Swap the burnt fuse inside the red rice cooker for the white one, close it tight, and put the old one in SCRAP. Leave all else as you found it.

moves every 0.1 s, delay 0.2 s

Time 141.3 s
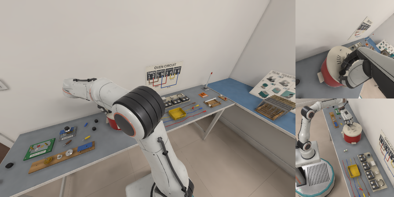C537 R431622380499600501571500571032t521541677i534594678m509593678r486557594l470555584e497539293

Rt500506500i500495500m500495500
R501499499500502499500t500501499i500495500m500495500
Rt500500499i500495500m500500499
Rt500504499i500499500m500498499
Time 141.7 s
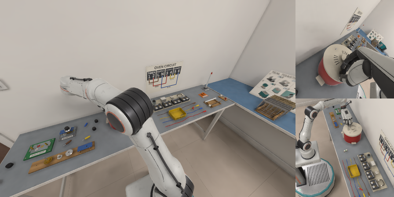C537 R431622380499600500583500556020t521546678i534587678m509588679r486557594l470555584e490543298

Rt501511498i499498499m500495498r500500498l500501499
Rt502516496i499495498m499492497r500500496l501500496
Rt501514496r500500496l501501496
R502499500r500500496l501501496
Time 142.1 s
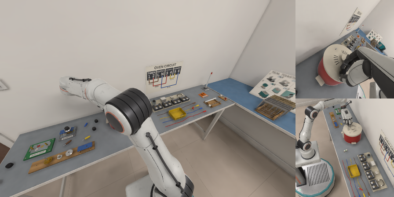C537 R431622380500600500583500555019t521547677i534586678m509588678r486557593l469556584e489544298

Rr500500496l501501496
Rm500493498r500501496
R503499501r500501496l500501497
Rr500501496l500501497
